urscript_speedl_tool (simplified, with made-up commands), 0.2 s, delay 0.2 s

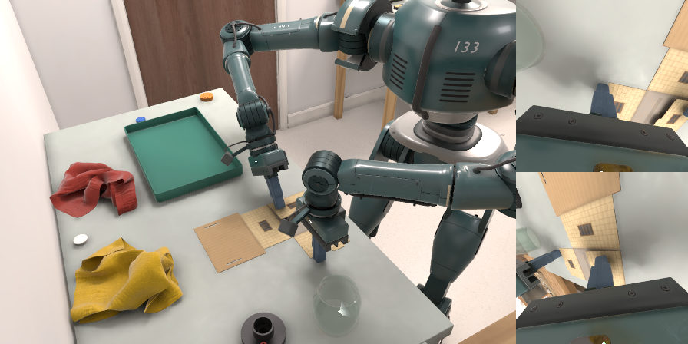R 13 655 740, 25 82 -52, -37 57 73, 0. L 87 662 586, 0 100 0, -45 0 89, 0. Base. Camera 674, -3 61 80, 100 5 0

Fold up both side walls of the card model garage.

right: speedl(in_tool([0.000, 0.000, 0.000, 0.00, 0.00, 0.00]), a=5)
right: rq_move(254)
left: speedl(in_tool([0.001, 0.010, -0.042, -0.02, 0.00, -0.01]), a=5)
left: rq_move(255)
set_base([0.000, 0.000, 0.00])
